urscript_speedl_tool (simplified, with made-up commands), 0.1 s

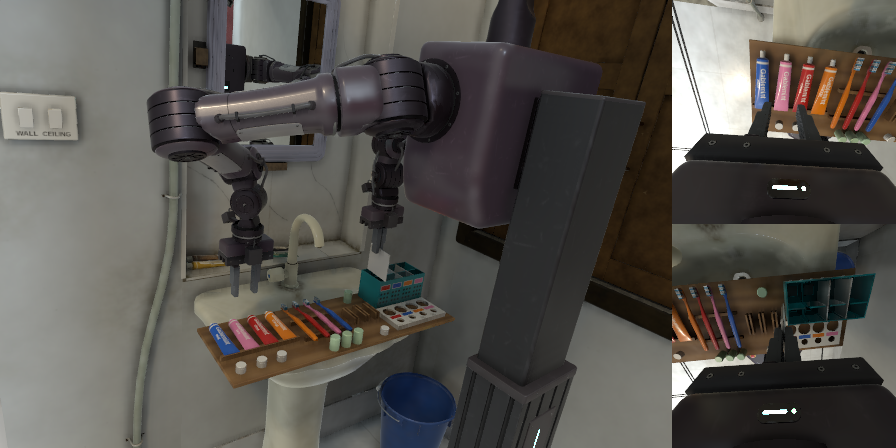R 162 432 1140, 1 100 7, 83 -5 56, 3. L -153 482 922, 0 100 0, 81 0 58, 36. Base. Camera 623, 4 31 95, 99 -11 0

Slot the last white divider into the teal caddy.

right: speedl(in_tool([0.087, 0.165, 0.032, 0.13, 0.32, 0.03]), a=5)
right: rq_move(255)
left: speedl(in_tool([0.000, 0.000, 0.000, 0.00, 0.00, 0.00]), a=5)
left: rq_move(172)
set_base([0.000, 0.000, 0.00])
